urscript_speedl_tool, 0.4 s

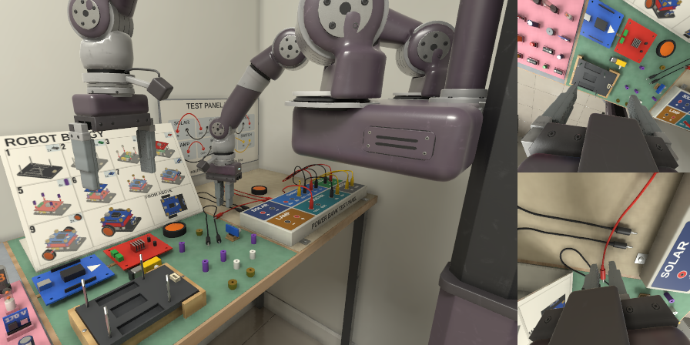R -101 317 789, 0 100 0, 94 0 -35, 20. L -222 125 437, -1 100 0, 47 0 88, 94. Base. Camera 358, 0 27 96, 100 -1 0

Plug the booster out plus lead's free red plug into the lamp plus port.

speedl(in_tool([-0.005, -0.007, 0.005, 0.00, 0.00, -1.38]), a=5) # right
rq_move(196) # right
speedl(in_tool([0.000, 0.000, 0.000, 0.00, 0.00, 0.00]), a=5) # left
rq_move(0) # left
set_base([0.000, 0.000, 0.000])
